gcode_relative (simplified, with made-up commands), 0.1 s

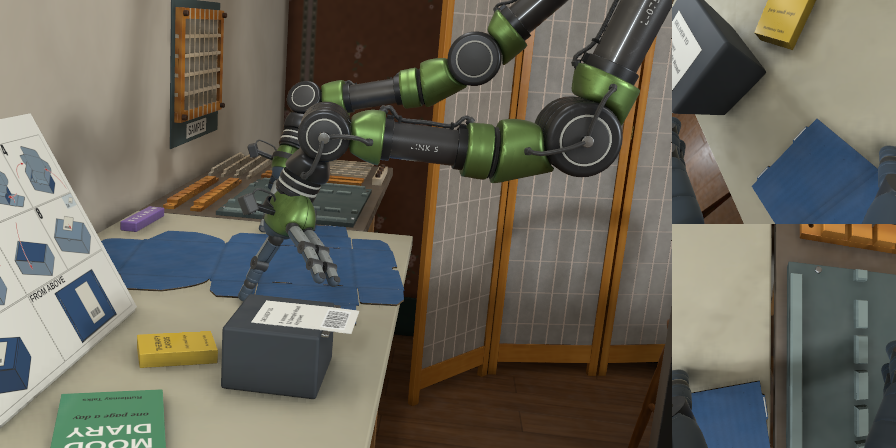R 730 -222 820, 33 -16 -93, 9 -98 20, 126, tips 0 -103 127, 12 102 129, -12 102 129. L 583 346 841, -5 50 -86, 67 -62 -40, 126, tips 0 103 127, 12 -103 129, -12 -103 129. Base. Camera 377 1386 1209, 13 -96 -24, -99 -14 6

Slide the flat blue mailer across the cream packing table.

T1 G91 G1 X-0.2 Y-0.3 Z-2.7 A0.1 B-0.1 C0.0 S126.1
T2 G91 G1 X-0.4 Y-0.3 Z-3.0
